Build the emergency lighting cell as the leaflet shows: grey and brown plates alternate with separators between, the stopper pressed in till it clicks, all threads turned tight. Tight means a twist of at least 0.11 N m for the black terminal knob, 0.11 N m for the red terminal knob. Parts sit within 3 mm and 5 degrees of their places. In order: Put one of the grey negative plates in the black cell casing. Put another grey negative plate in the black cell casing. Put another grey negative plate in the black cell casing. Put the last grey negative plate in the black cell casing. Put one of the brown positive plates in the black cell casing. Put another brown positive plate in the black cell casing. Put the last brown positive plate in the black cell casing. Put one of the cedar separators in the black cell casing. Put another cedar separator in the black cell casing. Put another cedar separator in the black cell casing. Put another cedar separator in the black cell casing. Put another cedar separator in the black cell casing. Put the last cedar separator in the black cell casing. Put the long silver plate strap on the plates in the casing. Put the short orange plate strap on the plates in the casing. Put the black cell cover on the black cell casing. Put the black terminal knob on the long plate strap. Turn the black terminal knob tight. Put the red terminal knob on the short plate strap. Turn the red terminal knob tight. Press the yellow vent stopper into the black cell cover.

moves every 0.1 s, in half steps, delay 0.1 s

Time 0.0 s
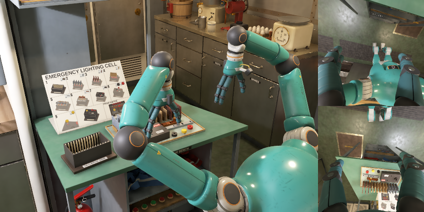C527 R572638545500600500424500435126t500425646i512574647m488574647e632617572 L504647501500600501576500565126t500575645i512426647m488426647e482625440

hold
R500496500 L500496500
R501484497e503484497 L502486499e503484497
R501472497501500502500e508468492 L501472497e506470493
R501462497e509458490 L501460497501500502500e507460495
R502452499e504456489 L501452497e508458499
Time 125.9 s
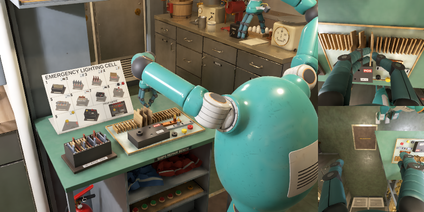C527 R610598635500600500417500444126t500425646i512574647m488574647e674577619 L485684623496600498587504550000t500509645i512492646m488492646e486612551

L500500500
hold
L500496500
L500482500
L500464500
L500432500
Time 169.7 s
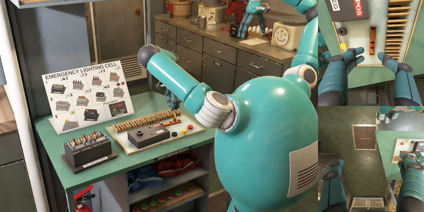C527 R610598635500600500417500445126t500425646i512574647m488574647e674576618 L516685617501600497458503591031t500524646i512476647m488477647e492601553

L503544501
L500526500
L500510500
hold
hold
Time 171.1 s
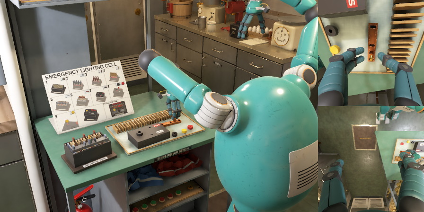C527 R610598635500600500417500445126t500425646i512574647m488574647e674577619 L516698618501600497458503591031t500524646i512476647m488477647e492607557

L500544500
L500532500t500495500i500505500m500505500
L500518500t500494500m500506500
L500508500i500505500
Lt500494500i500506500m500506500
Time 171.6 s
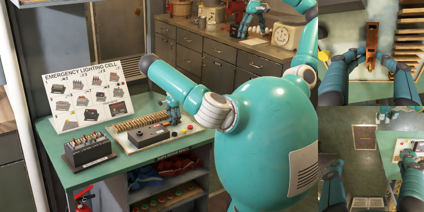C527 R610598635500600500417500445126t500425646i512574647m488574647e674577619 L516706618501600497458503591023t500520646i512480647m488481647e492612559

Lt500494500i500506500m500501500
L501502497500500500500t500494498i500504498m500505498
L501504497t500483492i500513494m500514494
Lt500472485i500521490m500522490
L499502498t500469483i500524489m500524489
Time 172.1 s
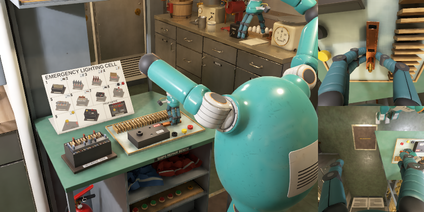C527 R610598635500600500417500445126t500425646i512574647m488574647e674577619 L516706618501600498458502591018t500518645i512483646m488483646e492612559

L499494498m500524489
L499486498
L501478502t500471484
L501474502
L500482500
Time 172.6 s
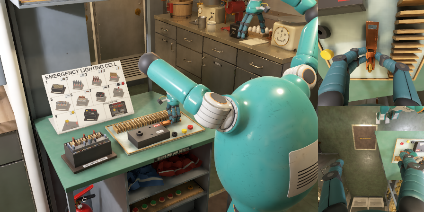C527 R610598635500600500417500444126t500425646i512574647m488574647e674577619 L516703618501600498458503591017t500517645i512483646m488483646e492610558

L500492500
hold
hold
L501480502
L501458502
L500428500
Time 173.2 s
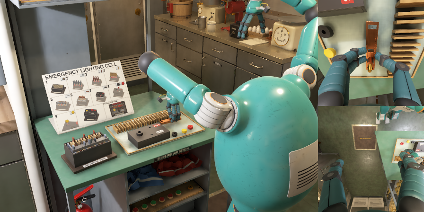C527 R610598635500600500417500445126t500425646i512574647m488574647e674577619 L516701618501600497458503591017t500517645i512483646m488483646e492609557

L499406498
L495392498
L485396491e503450468
L463416477500498500500
L438442459500496500500
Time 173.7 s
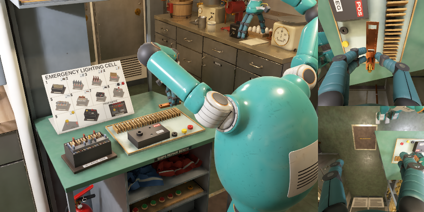C527 R610598635500600500417500445126t500425646i512574647m488574647e674577619 L515676617501600498458503591017t500517645i512483646m488483646e492597550

L418474444497494499500
L408490440498494501500
L405498439500494500500
L407498438500494500500e466504428
L406498436e472504432
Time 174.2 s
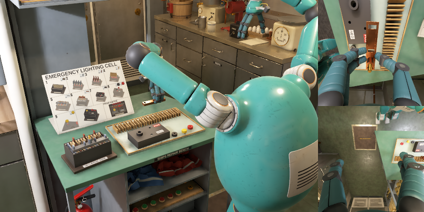C527 R610598635500600500417500445126t500425646i512574647m488574647e674576619 L494669603502600498454503589017t500517645i512483646m488483646e482595532

L406498436498496501500e475508434
L404500437498494501500e477514438
L405496439501494502500e480514441
L407500438500494500500e485514446
L407500438498494501500e488514453
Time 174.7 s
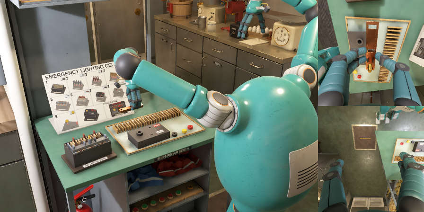C527 R610598635500600500417500444126t500425646i512574647m488574647e674576619 L468669585502600498449503586017t500517645i512483646m488483646e475598514

L405496439499494503500e490514458
L404498437498494501500e491516465
L405496439500494500500e493514470
L407500438e493516479
L408496440501496502500e495514483
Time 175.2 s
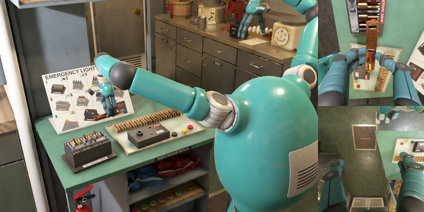C527 R610598635500600500417500445126t500425646i512574647m488574647e674577619 L442669568502600497445504583017t500517645i512483646m488483646e472602503

L416502443499494503500e493516494
L438512458e493518499
L457520473500498500500e496514502
L478536486500498500500e495514504
L491542495e496512502
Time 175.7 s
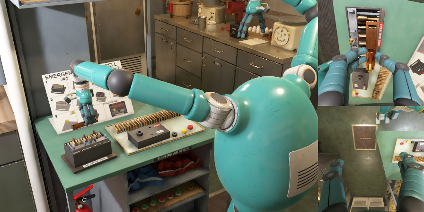C527 R610598635500600500417500445126t500425646i512574647m488574647e674576619 L423672555502600498442503581017t500517645i512483646m488483646e471606501

L499532498
L500516500
L499502503
L500500500
hold
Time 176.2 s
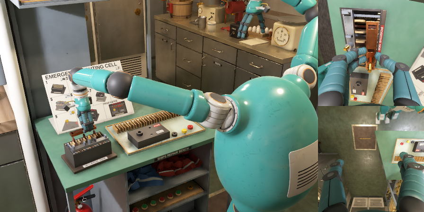C527 R610598635500600500417500444126t500425646i512574647m488574647e674576619 L421679554502600497441503581017t500517645i512483646m488483646e470609502

hold
hold
L502502499498500501500
L502506499
L502508499498502501500
L500508500
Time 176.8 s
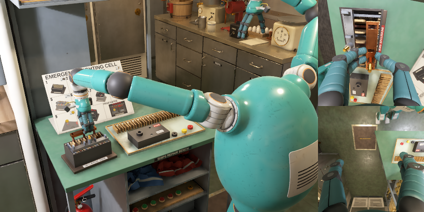C527 R610598635500600500417500445126t500425646i512574647m488574647e674576619 L421680554502600497441504581017t500517645i512483646m488483646e470609502

L500506500
L501502502
L503500501
L503500503
hold
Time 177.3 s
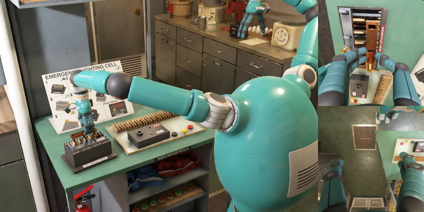C527 R610598635500600500417500445126t500425646i512574647m488574647e674576619 L422682554502600496442504581017t500517645i512483646m488483646e470609502

hold
L500498500
L499498498
L497500497
L494500496
hold
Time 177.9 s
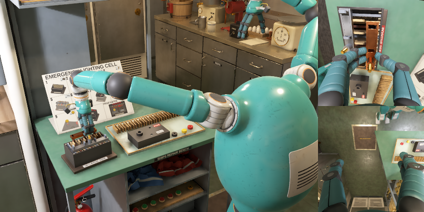C527 R610598635500600500417500445126t500425646i512574647m488574647e674576619 L421682554502600496442504581017t500517645i512483646m488483646e470610502

L500498500
L503498503
L506500504
L503500501
L499500498
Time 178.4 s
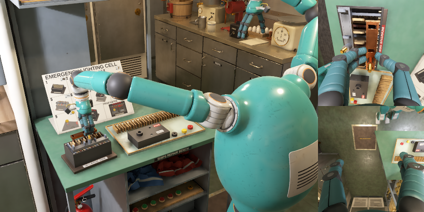C527 R610598635500600500417500445126t500425646i512574647m488574647e674576619 L422682554501600496442504581017t500517645i512483646m488483646e469610502

L499500498
hold
hold
L500506500
L500514500
L500518500
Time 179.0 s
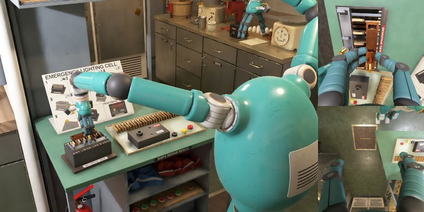C527 R610598635500600500417500445126t500425646i512574647m488574647e674576619 L421684554501600496442504581017t500517645i512483646m488483646e469610502

L500518500
L501514502
L503508501
L502502499
hold
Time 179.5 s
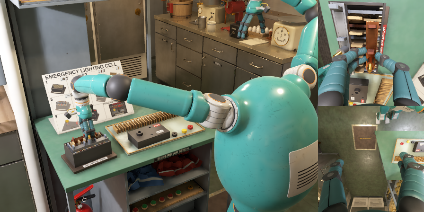C527 R610598635500600500417500445126t500425646i512574647m488574647e674576619 L422688554501600496442504581017t500517645i512483646m488483646e469612503

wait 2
L500500500t500485494i500513496m500513496
Lt500499500i500501500m500501500
Lt500502500i500499500m500499500
Lt500502500i500497500m500497500
Lt500502499i500497499m500497499
hold
Lt500502500i500499500
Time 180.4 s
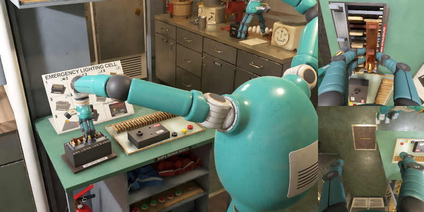C527 R610598635500600500417500445126t500425646i512574647m488574647e674576619 L421688554501600496442504581023t500520645i512480646m488480646e469612503

Li500499500m500499500
L500490500t500502501
L500474500
L503452501
L509430505m500499501
L527432512t500509500i500491501m500491501
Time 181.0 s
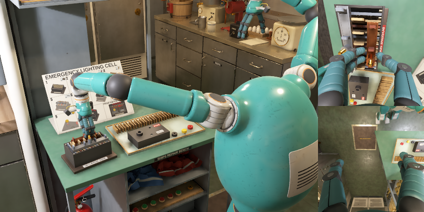C527 R610598635500600500417500444126t500425646i512574647m488574647e674576619 L422682554501600496442504581027t500522646i512479646m488479646e469610502

L554456522t500517500i500483501m500483501
L577484531502502499500t500524500i500476500m500476500e509478481
L593504538503504501500t500527500i500473500m500473500e509478485
L601514541t500528499i500472499m500472499
L603514540502502499500t500523499i500475499m500475499
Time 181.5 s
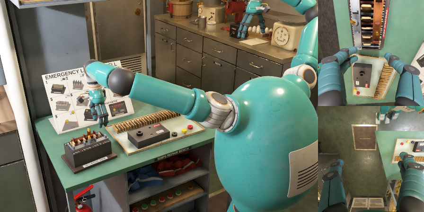C527 R610598635500600500417500445126t500425646i512574647m488574647e674577619 L438673561501600497443503582072t500546646i512456647m488456647e472604498

L601514541502504499500t500515499
L602514542t500508500
L601518541502502499500i500497500
L598522540504504498500e506486533
L583530533
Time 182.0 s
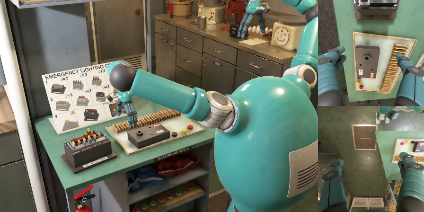C527 R610598635500600500417500445126t500425646i512574647m488574647e674577619 L465677572500600499445501584121t500570646i512432646m488432647e473601501

L558544522
L533558511
L515560504
L503548503
L500528500
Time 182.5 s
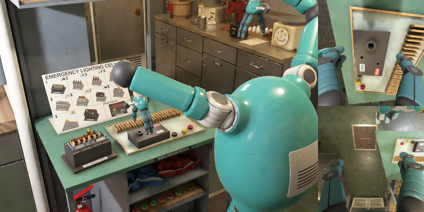C527 R610598635500600500417500445126t500425646i512574647m488574647e674577619 L479690578500600500446500584122t500570646i512431647m488432647e473602510

L500510500
L500502500
hold
hold
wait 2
L499508498
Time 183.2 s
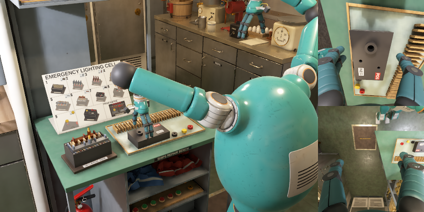C527 R610598635500600500417500445126t500425646i512574647m488574647e674577619 L479694578500600500446500584122t500570646i512431647m488432647e472604511

L501518497
L502528499
L502534499
L500530500
L500520500t500495500i500504500m500504500
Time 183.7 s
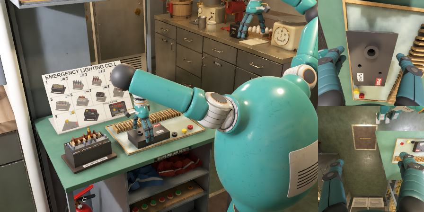C527 R610598635500600500417500445126t500425646i512574647m488574647e674577619 L480700578500600500446500584122t500570646i512431647m488432647e471606513

L500510500i500505500m500505500
Lt500495500i500505500m500505500
Lt500497500i500505500m500505500
Li500505500m500505500
Lt500498500i500505500m500505500
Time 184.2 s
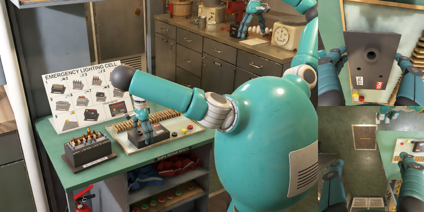C527 R610598635500600500417500444126t500425646i512574647m488574647e674577619 L480702578500600500446500584109t500564646i512438647m488438647e471607514

Lt500498500i500505500m500505500
Lt500497500i500505500m500505500
Lt500497500i500505500m500505500
Lt500501500i500501500m500501500
L500500500t500489501i500508501m500508501
Lt500477501i500516501m500516501
Lt500468500i500523500m500523500
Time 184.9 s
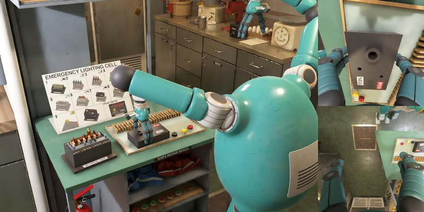C527 R610598635500600500417500445126t500425646i512574647m488574647e674577619 L480702578500600500446500584100t500561646i512444647m488444647e471607514

Li500523500m500523500
Lt500468499i500526500m500526500
L500494500
L500486500e504488498
L500478500
L500476500
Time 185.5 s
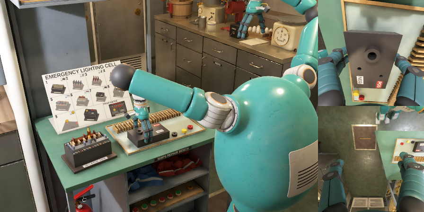C527 R610598635500600500417500444126t500425646i512574647m488574647e674577619 L480700578500600500446500584098t500559646i512445647m488445647e471606514

L500482500
hold
hold
hold
L501484502
L500464500
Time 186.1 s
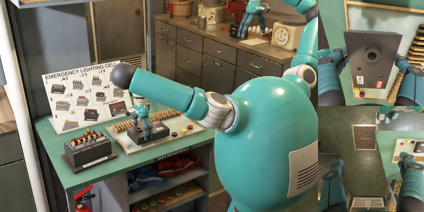C527 R610598635500600500417500445126t500425646i512574647m488574647e674577619 L480698578500600500446500584098t500559646i512444647m488445647e472605512

L500436500
L500412500
L499396503
L497394499e515466480
L486402493e513472475
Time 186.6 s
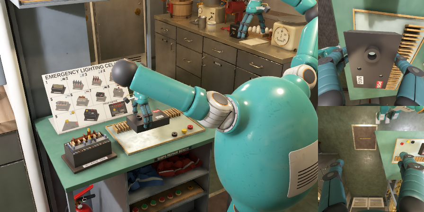C527 R610598634500600500417500445126t500425646i512574647m488574647e674577619 L480679578500600500446500584098t500559646i512444647m488445647e474599507

L469414483500498500500e509482470
L442442469e503496462
L422470458500498500500
L410488450500498500500
L405496448500496500500
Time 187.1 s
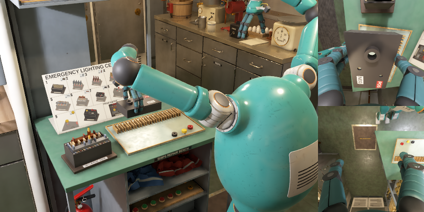C527 R610598635500600500417500444126t500425646i512574647m488574647e674576619 L468660571500600500445500584098t500559646i512444647m488445647e475596498

L405498448
L407500449498498501500
L407500449498498501500e496508486
L407500449500496500500e499506492
L407498449
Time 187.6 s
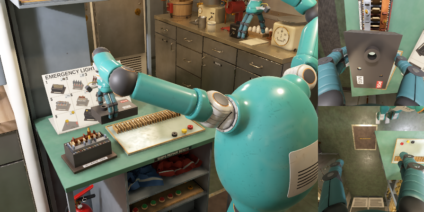C527 R610598635500600500417500445126t500425646i512574647m488574647e674577619 L443660557501600500443501582098t500559646i512444647m488445647e474601490

L413502451
L434508464499498503500
L455518476
L475530487
L490536493
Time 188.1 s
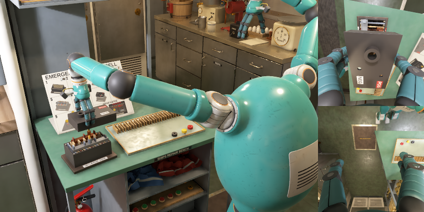C527 R610598635500600500417500444126t500425646i512574647m488574647e674577619 L423662546501600500441501581098t500559646i512444647m488445647e472604491

L497528499
L500514500
hold
L500500500
L500500500
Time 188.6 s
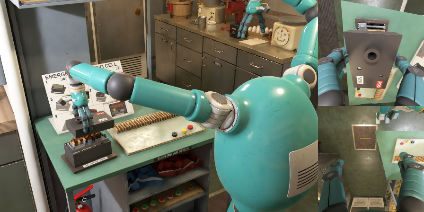C527 R610598635500600500417500445126t500425646i512574647m488574647e674577619 L421668545500600499441501581098t500559646i512444647m488445647e472606491

hold
hold
hold
L492500492501500497500
L483504486503500497500
L477512484503500497500
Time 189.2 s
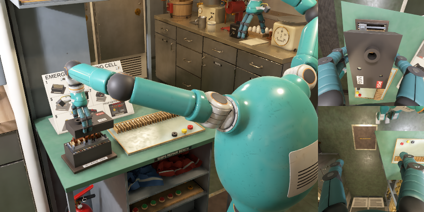C527 R610598635500600500417500445126t500425646i512574647m488574647e674577619 L420668544501600500441501581098t500559646i512444647m488445647e472606491

L479520483503500497500
L487528490
L497534497
L500530500
L502524499
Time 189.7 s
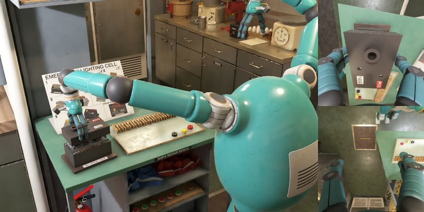C527 R610598635500600500417500445126t500425646i512574647m488574647e674577619 L416675541503600501442501581098t500559646i512444647m488445647e471609492

L500514500
L500506500
hold
hold
hold
L500504500
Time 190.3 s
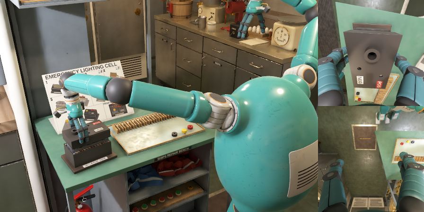C527 R610598635500600500417500445126t500425646i512574647m488574647e674577619 L416678541503600501442501581098t500559646i512444647m488445647e470610492

L500512500e500498504
L500518500e499498507
L502518499
L500522500
L500518500
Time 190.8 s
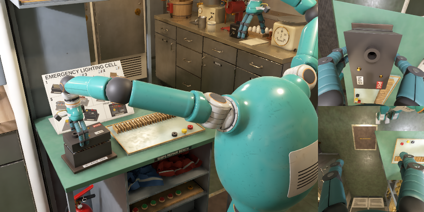C527 R610598635500600500417500445126t500425646i512574647m488574647e674577619 L417682541503600501442501581098t500559646i512444647m488444647e470610493

hold
hold
L500504500
hold
hold
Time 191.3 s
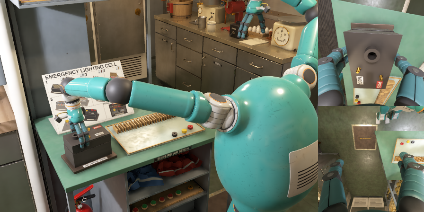C527 R610598635500600500417500445126t500425646i512574647m488574647e674577619 L417684541503600501442501581098t500559646i512444647m488444647e470611493

Lt500476500i500519500m500519500
Lt500492501i500507501m500507501
Lt500501500i500499500m500499500
Lt500502500i500498500m500498500
Lt500503500i500497500m500497500
Lt500504500i500496500m500496500
Lt500507500i500492500m500492500
Lt500505500
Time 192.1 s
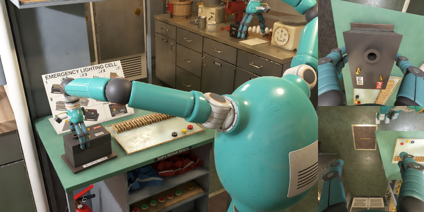C527 R610598635500600500417500444126t500425646i512574647m488574647e674577619 L417684541503600501442501581106t500563645i512441647m488441647e470611493

Lt500502500
hold
Lt500499500
hold
L500498500
L500484500
L503464501
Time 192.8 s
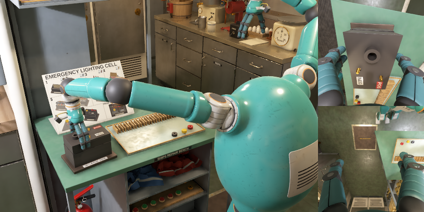C527 R610598635500600500417500445126t500425646i512574647m488574647e674577619 L417684541503600501442501581116t500567645i512434647m488434647e470611493

L514444507500502500500
L528436514500510500500t500496500i500504500m500504500
L553452525500530500500t500488500i500512500m500512500
L576478534498552501500i500512500m500512500
L593498542498562501500t500491500i500512500m500512500
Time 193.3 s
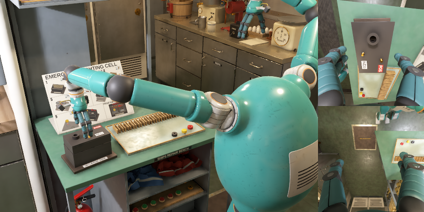C527 R610598635500600500417500445126t500425646i512574647m488574647e674577619 L423671544503600501450500587108t500563646i512438647m488438647e472607489

L599508546499564498500t500495500i500512500m500512500
L604510548499564498500t500496500i500512500m500512500e503488501
L604510548500562500500t500494500i500512500m500512500e504486509
L604510548502562499500t500492500i500512500m500512500e501488517
L603512546501562497500t500491500i500512500m500512500e500488524
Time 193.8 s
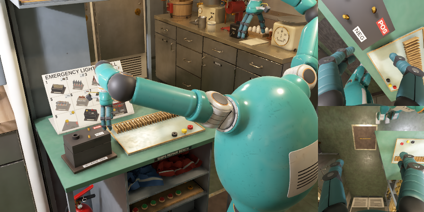C527 R610598634500600500417500445126t500425646i512574647m488574647e674576619 L450672557501600499507501600079t500552646i512457647m488457647e473604488

L602512549501562497500t500491500i500512500m500512500
L602510549502562499500t500491500i500512500m500512500
L604508548502564499500t500489500i500505500m500505500
L603510546502564499500t500488500i500505500m500505500
L603512546502562499500t500488500i500504500m500504500e508482567
